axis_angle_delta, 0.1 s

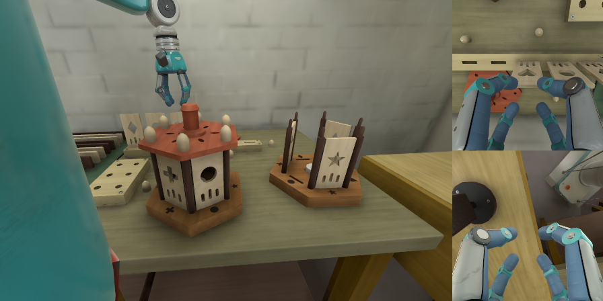R 421 -284 235, -1 -1 -100, 5 100 -1, 39, tips 0 -26 123, 26 0 123, 0 26 123, -26 0 123. L 373 585 171, 3 0 -100, -98 -18 -3, 37, tips 0 25 123, 25 0 123, 0 -25 124, -25 0 123. Base. Head 52 24. Camera 155 72 256, 56 72 -42, 78 -62 -2

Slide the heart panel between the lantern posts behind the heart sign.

right position: 0.0 0.0 0.0; gripper: 3.9; thumb: 0.0 0.0 0.0; index: -0.1 0.0 0.0; middle: 0.0 0.0 0.0; ring: 0.0 0.0 0.0
left position: 0.0 0.0 -0.1; rotation: 0.45 0.86 0.25 0.2; thumb: 0.0 0.0 0.0; index: 0.0 0.0 0.0; middle: 0.0 -0.1 0.0; ring: -0.1 0.0 0.0
base: 0.0 0.0 0.0
